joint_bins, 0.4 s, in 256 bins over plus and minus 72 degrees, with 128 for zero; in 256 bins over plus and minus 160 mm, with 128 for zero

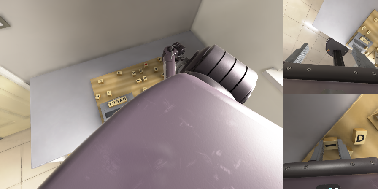R joints 10 10 55 74 45 -87 60, 283 -601 37, 0 1 -100, -33 94 1, 33. L joints 144 15 -140 74 -81 57 130, 545 191 542, 0 0 -100, 0 -100 0, 110. Torso joints 869. Base. Head -50 64. Camera 95 -50 759, 28 -34 -90, -77 -64 0

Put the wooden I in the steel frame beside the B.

116 127 114 148 136 113 130 46 128 128 128 128 128 128 128 255 128 128 128 128 128 128
